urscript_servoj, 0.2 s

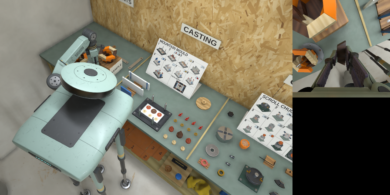R joints -103 110 64 104 63 108 30, 522 303 185, 0 -1 -100, -64 -77 0, 23. Torso joints 606. Base. Camera -350 -478 1318, 55 23 -81, 44 -90 5
servoj([-1.7908, 1.9183, 1.1214, 1.8065, 1.0967, 1.8906, 0.5152])
rq_move(207)
set_torso([0.606])
set_base([0.000, 0.000, 0.0000])

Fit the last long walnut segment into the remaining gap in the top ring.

servoj([-1.7890, 1.9179, 1.1810, 1.6293, 1.1784, 1.9123, 0.9219])
rq_move(227)
set_torso([0.605])
